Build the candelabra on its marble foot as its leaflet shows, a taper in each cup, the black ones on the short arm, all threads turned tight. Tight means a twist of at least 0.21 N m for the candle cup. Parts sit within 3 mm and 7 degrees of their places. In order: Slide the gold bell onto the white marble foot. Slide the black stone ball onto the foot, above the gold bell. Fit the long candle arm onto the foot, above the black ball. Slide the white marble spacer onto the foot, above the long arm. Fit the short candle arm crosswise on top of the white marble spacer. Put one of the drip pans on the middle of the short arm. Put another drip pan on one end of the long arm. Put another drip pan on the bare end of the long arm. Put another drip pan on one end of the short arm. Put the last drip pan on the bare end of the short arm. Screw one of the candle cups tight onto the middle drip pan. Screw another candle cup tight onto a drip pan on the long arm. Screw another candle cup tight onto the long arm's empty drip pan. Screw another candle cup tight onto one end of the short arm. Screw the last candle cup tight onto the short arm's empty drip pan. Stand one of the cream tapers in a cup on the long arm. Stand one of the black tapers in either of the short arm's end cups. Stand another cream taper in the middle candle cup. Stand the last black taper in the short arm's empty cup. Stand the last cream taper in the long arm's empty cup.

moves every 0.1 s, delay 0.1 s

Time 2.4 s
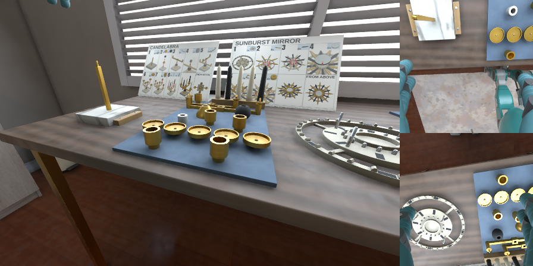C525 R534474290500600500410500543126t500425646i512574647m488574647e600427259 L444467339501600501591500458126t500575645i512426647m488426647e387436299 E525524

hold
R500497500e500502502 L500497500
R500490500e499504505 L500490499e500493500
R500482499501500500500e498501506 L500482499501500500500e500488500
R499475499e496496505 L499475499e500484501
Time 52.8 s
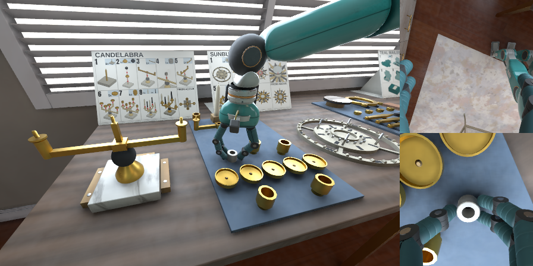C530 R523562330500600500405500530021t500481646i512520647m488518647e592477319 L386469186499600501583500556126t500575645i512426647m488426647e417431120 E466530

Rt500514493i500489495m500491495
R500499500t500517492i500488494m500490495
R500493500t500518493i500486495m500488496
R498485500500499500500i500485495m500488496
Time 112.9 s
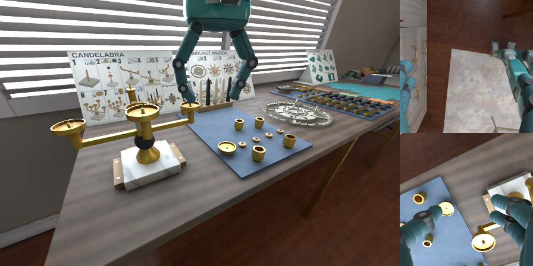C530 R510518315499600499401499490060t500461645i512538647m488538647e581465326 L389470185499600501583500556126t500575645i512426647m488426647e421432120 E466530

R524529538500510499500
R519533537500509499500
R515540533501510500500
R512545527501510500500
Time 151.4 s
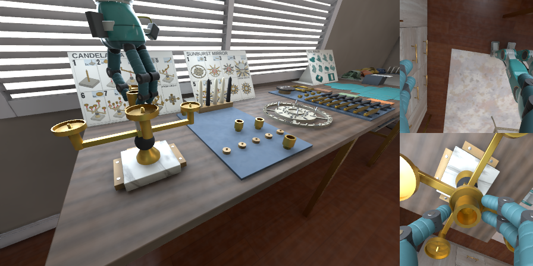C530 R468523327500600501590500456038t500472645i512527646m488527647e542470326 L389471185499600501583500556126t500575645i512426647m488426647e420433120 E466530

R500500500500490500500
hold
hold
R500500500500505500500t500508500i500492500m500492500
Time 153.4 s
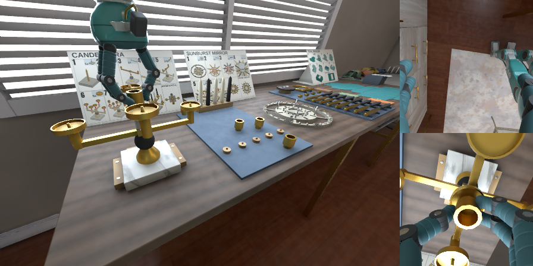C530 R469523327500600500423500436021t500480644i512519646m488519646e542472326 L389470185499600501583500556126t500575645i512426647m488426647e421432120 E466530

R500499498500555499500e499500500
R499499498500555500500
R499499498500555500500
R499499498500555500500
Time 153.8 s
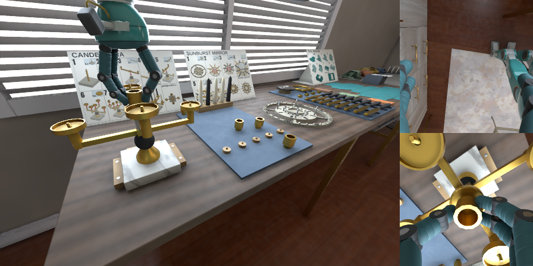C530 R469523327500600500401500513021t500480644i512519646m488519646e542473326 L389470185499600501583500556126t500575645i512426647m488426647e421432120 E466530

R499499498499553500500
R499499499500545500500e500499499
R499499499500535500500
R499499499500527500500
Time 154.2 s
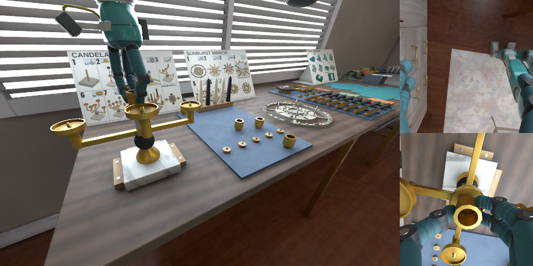C530 R469523327500600499437500578021t500481644i512519646m488519646e542474326 L389470185499600501583500556126t500575645i512426647m488426647e421432120 E466530

R499499499500523500500
R499499499500521500500
R499499499500521500500
R499499499500521500500
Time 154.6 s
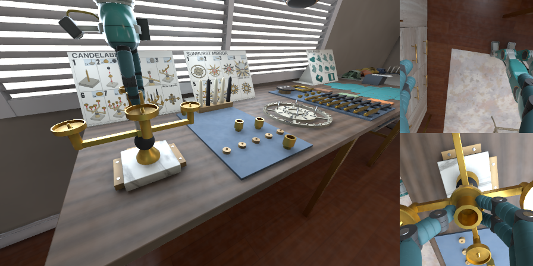C530 R469523326500600500470500595021t500481644i512519646m488519646e542475326 L389471185499600501583500556126t500575645i512426647m488426647e420433120 E466530

R499499500500520500500
R499499500499521500500
R499499500499521500500
R499499500500521500500
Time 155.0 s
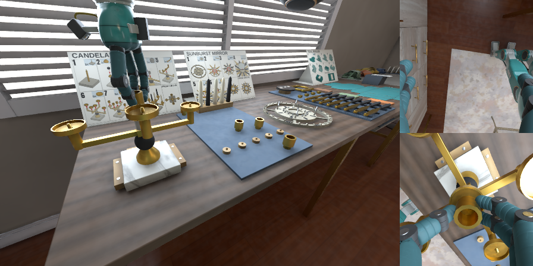C530 R468523326500600500501500600021t500481644i512519646m488519646e542476326 L389471185499600501583500556126t500575645i512426647m488426647e421433120 E466530

R499499500500521500500
R499499500500521501500
R499499500500520501500e500498501
R499499500500516500500
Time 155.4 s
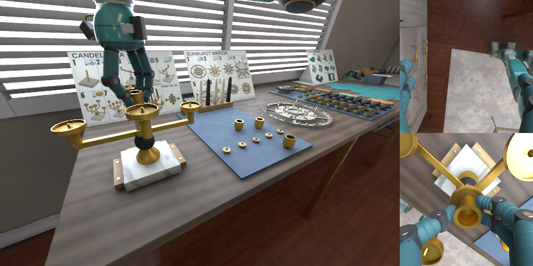C530 R468523326499600500531500595021t500481644i512519646m488519646e542477326 L389471185499600501583500556126t500575645i512426647m488426647e421433120 E466530

R499499500500511500500
R499499500500508500500
R500500500500499500500
hold
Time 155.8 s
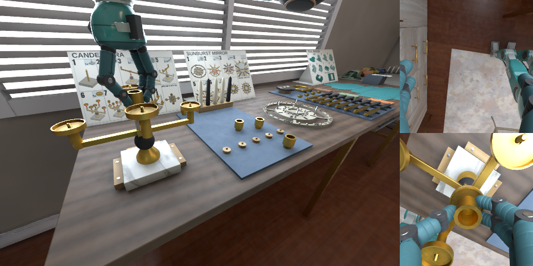C530 R468523326499600500547500588021t500481644i512519646m488519646e542476326 L389470185499600501583500556126t500575645i512426647m488426647e421433120 E466530

hold
hold
hold
R500500500500497500500t500523490i500481493m500481493
R500500500500494500500t500509497i500493498m500493498
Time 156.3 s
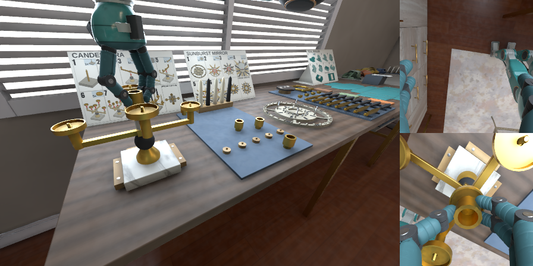C530 R468523326499600501544500590021t500481644i512519646m488519646e542476326 L389470185499600501583500556126t500575645i512426647m488426647e421433120 E466530

R500498500500499500500t500499500i500501500m500501500
R500496500500505500500t500498500i500502500m500502500
R500490500500505500500t500497500i500503500m500503500
R501483500500501500500t500497500i500503500m500504500
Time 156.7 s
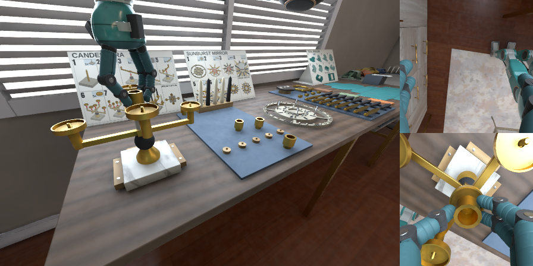C530 R468523326499600501543500590026t500478645i512521646m488521646e542476326 L389470185499600501583500556126t500575645i512426647m488426647e421433120 E466530

R510481500499495500500t500493500i500507500m500507500
R521483502500490500500t500494500i500506500e520484505
R536490503500485500500m500504500e536482506
R547497504500482500500e548489505
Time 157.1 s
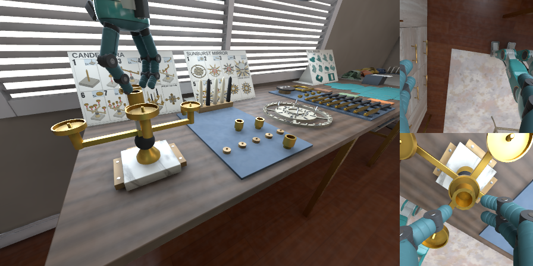C530 R473515327499600501537500593037t500472645i512527646m488527647e546471327 L389470185499600501583500556126t500575645i512426647m488426647e421433120 E466530

R551503507499481499500
R549506510499481499500
R544510515499481500500
R540516520500481500500
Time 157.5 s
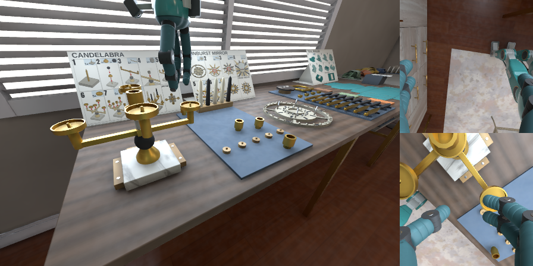C530 R493515330499600500510500599040t500471645i512528646m488528647e567468328 L389470185499600501583500556126t500575645i512426647m488426647e421432120 E466530

R536522526500481500500
R533526530500482499500
R531528532500482499500
R530529533500481500500
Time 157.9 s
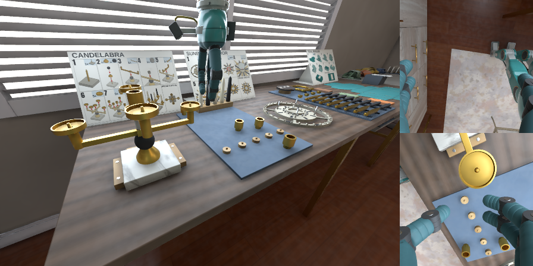C530 R510524340500600500482500598041t500471645i512528646m488528647e582470325 L389470185499600501583500556126t500575645i512426647m488426647e421433120 E466530

R530529533500481500500
R530529533501481500500
R530529533501481500500
R529529533501481500500
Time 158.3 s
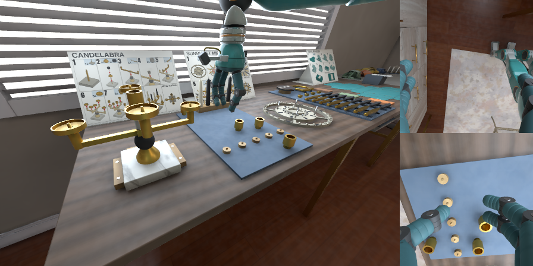C530 R523537355500600499455501589041t500471645i512528646m488528647e590473323 L389470185499600501583500556126t500575645i512426647m488426647e421433120 E466530

R528528532500481500500
R526526529500483500500
R520519522501487500500
R512512514501492500500
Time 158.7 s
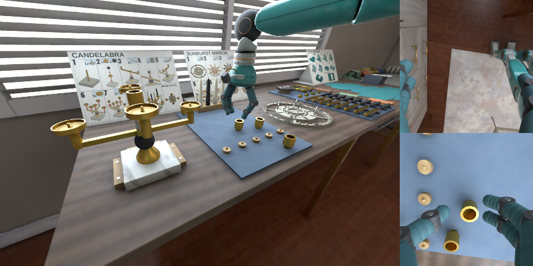C530 R535549368500600499433501574041t500471645i512528646m488528647e591478322 L389470185499600501583500556126t500575645i512426647m488426647e421433120 E466530

R505505507501496500500
hold
hold
hold
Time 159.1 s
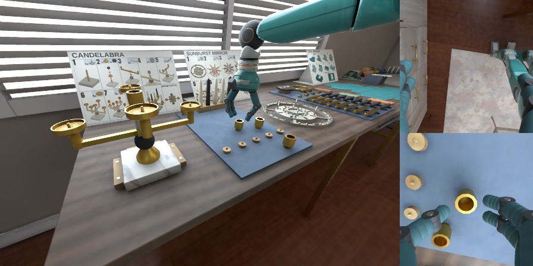C530 R539552372500600500427500569041t500471645i512528646m488528647e591479321 L389470185499600501583500556126t500575645i512426647m488426647e421432120 E466530

R501507499
R501514498
R501518498
R501516499
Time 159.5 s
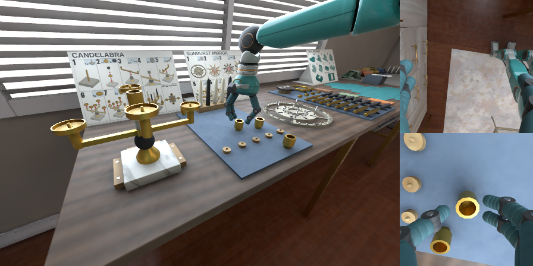C530 R539556372500600500427500569041t500471645i512528646m488528647e591480321 L389470185499600501583500556126t500575645i512426647m488426647e421432120 E466530

R500509500
R500503500
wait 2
Rt500507500i500492500m500492500
Rt500511500i500488500m500488500
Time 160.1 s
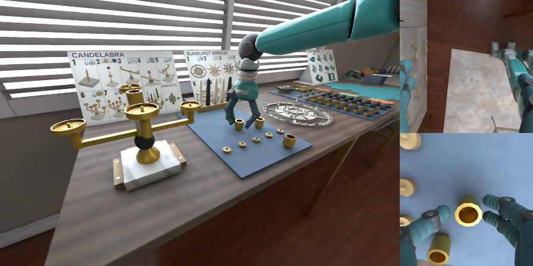C530 R539560372500600500427500569041t500471645i512528646m488528647e590483321 L389470185499600501583500556126t500575645i512426647m488426647e421432120 E466530

Rt500511500i500488500m500488500
Ri500493500m500493500
Rt500506498i500496498m500496498
Rt500517492i500487494m500487494
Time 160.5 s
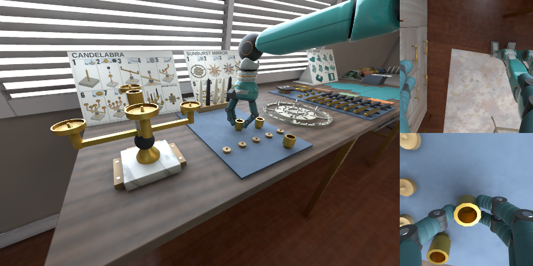C530 R539559372500600500427500569024t500478646i512520647m488520647e590483321 L389470185499600501583500556126t500575645i512426647m488426647e421432120 E466530

Rt500528485i500479490m500479490
Ri500479490m500479490
R499496500500499500500t500529485i500476490m500476490
R499489500500498500500t500528486
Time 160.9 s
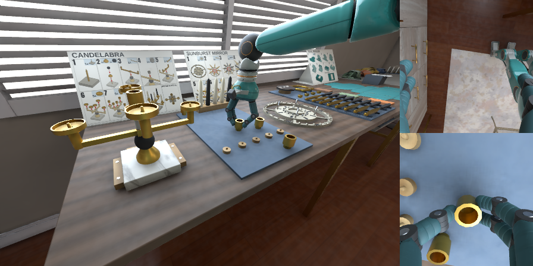C530 R539560372500600500427500569021t500481644i512519646m488519646e590483321 L389470185499600501583500556126t500575645i512426647m488426647e421432120 E466530

R500478500500495500500
R500466500500489500500
R498457499500485500500
R494455496500482500500
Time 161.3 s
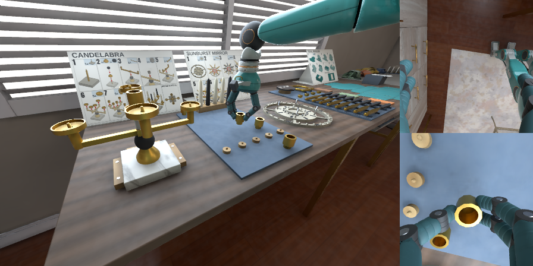C530 R539550372500600500422500562021t500481644i512519646m488519646e592478321 L389470185499600501583500556126t500575645i512426647m488426647e421432120 E466530

R487460492500481500500e499481502
R477467487500481500500e493485504
R468474482500481500500
R462480478500481500500
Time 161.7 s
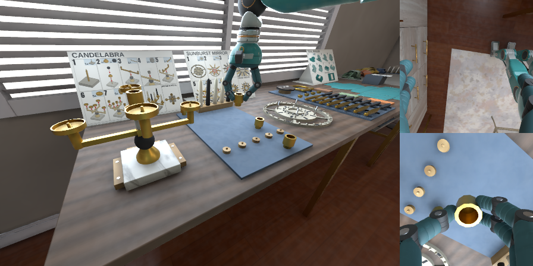C530 R533533368500600501408500538021t500481644i512519646m488519646e592471322 L389470185499600501583500556126t500575645i512426647m488426647e421432120 E466530

R459482476499482500500
R458482475499482500500
R458482475500481500500
R458483476500481500500
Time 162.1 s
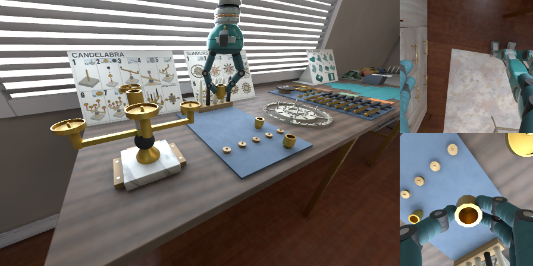C530 R516525358500600500401500511021t500481644i512519646m488519646e582470325 L389470185499600501583500556126t500575645i512426647m488426647e421432120 E466530

R458483476500481500500
R458483476500481500500e466494505
R459482475500482500500
R459482475500482500500
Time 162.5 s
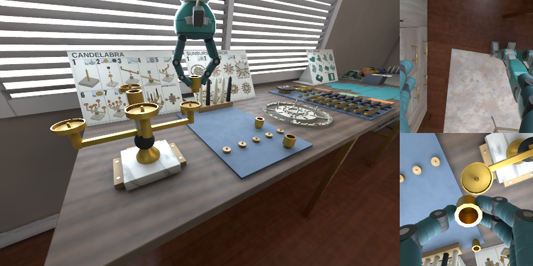C530 R497517347500600500402500482021t500481644i512519646m488519646e568469328 L389470185499600501583500556126t500575645i512426647m488426647e421432120 E466530

R458483476499481500500
R458483476500481500500
R458483476500481501500
R459482475500481500500e460483493
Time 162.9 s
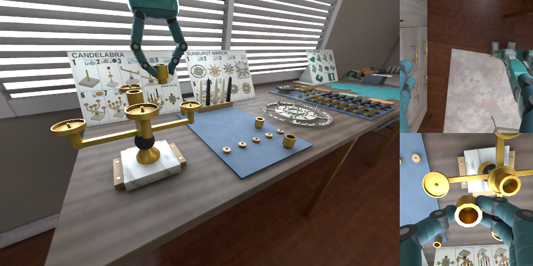C530 R479510337500600500411500455021t500481644i512519646m488519646e551467328 L389470185499600501583500556126t500575645i512426647m488426647e421433120 E466530

R459482475500482500500e461477491
R459483476500482501500e460482488
R460489477500481501500e461491486
R462494478500481500500
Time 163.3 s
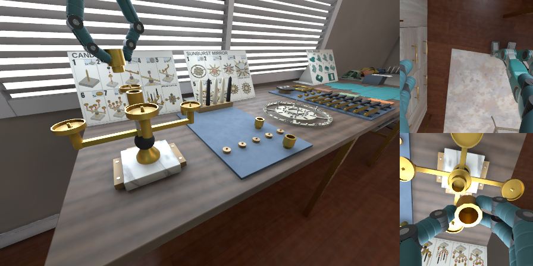C530 R461502326500600500427500432021t500481644i512519646m488519646e534459324 L389470185499600501583500556126t500575645i512426647m488426647e421432120 E466530

R467505481500482500500
R471514483501482501500
R475523486501482501500
R479531488500482500500
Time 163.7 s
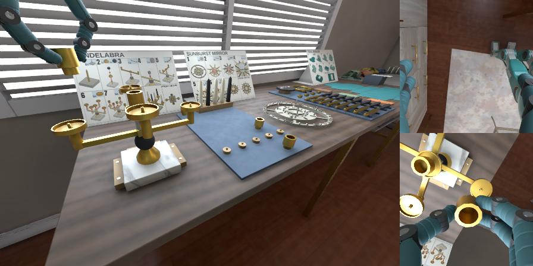C530 R446504318500600500449500414021t500481644i512519646m488519646e519459317 L389471185499600501583500556126t500575645i512426647m488426647e421433120 E466530

R485531491500485500500
R490524494500490501500
R496513498500495501500
R499506499
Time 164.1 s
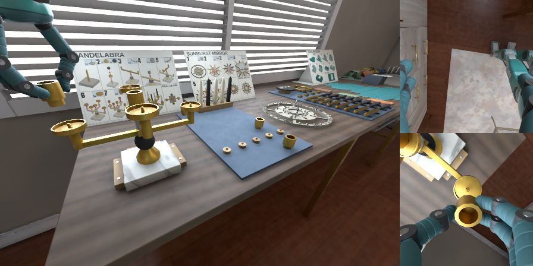C530 R439516313500600500469500405021t500481644i512519646m488519646e513466314 L389471185499600501583500556126t500575645i512426647m488426647e421433120 E466530

hold
hold
R500499500
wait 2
R500499500
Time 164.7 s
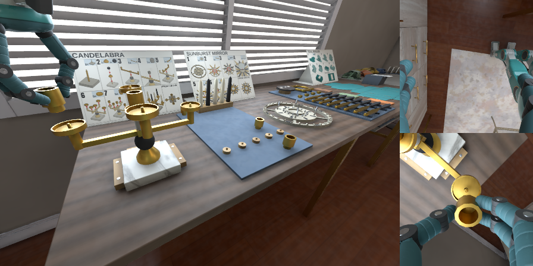C530 R439517313499600500470500405021t500481644i512519646m488519646e513467314 L389471185499600501583500556126t500575645i512426647m488426647e421433120 E466530

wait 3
R502502500
R504505500499500499500
R504506500498500499500
R504506500
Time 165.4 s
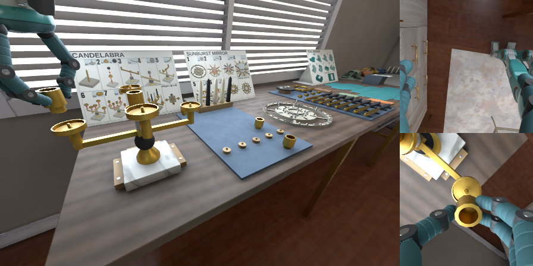C530 R439518313500600499470499405021t500481644i512519646m488519646e513467314 L389471185499600501583500556126t500575645i512426647m488426647e421433120 E466530

R503506500499500500500
R502506499
R500506499
R500506500
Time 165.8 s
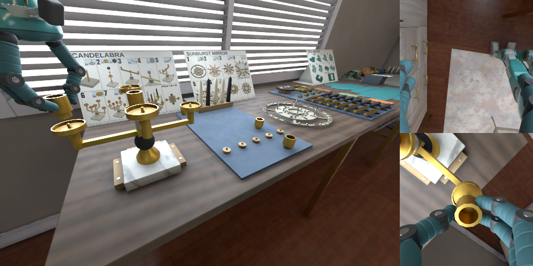C530 R441521313500600498470498405021t500481644i512519646m488519646e515469315 L389471185499600501583500556126t500575645i512426647m488426647e421433120 E466530

R500507500
R500507500
R500507500
R500506500
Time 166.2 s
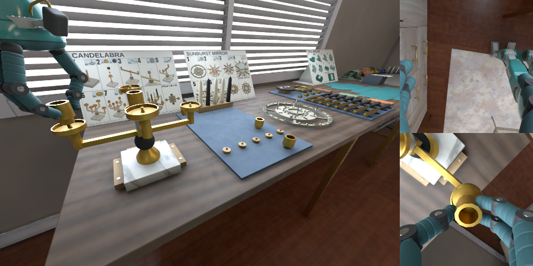C530 R441524313500600498470498405021t500481644i512519646m488519646e515471315 L389471185499600501583500556126t500575645i512426647m488426647e421433120 E466530

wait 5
R500501500
hold
hold
R500501500499511500500e500497501
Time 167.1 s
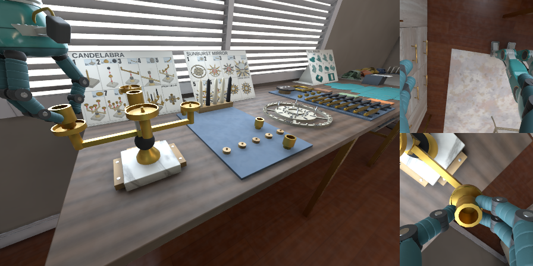C530 R441525313500600498470498405021t500481644i512519646m488519646e515471315 L389471185499600501583500556126t500575645i512426647m488426647e421433120 E466530

R501501500499525500500
R501500500500539500500
R501501499500549500500
R501501499500554500500
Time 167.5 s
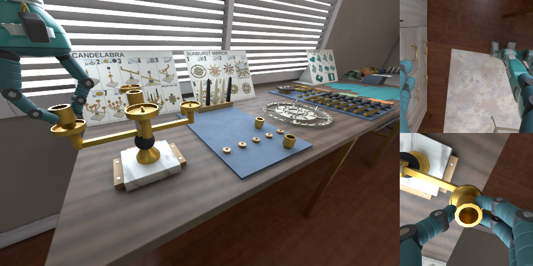C530 R441525313499600497433498426021t500481644i512519646m488519646e515471315 L389470185499600501583500556126t500575645i512426647m488426647e421433120 E466530

R501500499500555500500
R501501499499556500500e502501502
R500501499499556500500
R500500499500555500500
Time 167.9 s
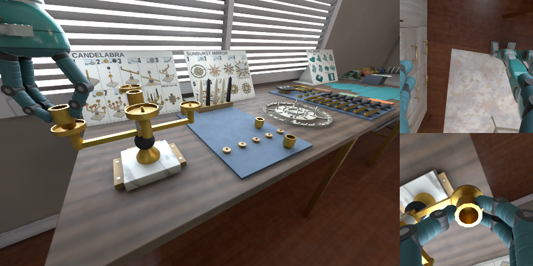C530 R441525312497600498400497500021t500481644i512519646m488519646e517472316 L389470185499600501583500556126t500575645i512426647m488426647e421433120 E466530

R500500499500555500500
R500501499500555500500
R500501499500555500500e499501499
R500501499500555500500
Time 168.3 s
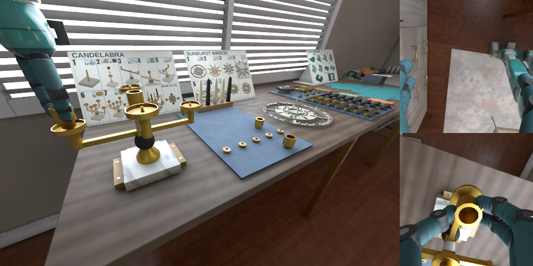C530 R441525312497600501432497573021t500481644i512519646m488519646e516474316 L389470185499600501583500556126t500575645i512426647m488426647e421433120 E466530

R500500500500555500500
R499501500500556500500
R499501500500555500500
R499501500500555500500e497501498
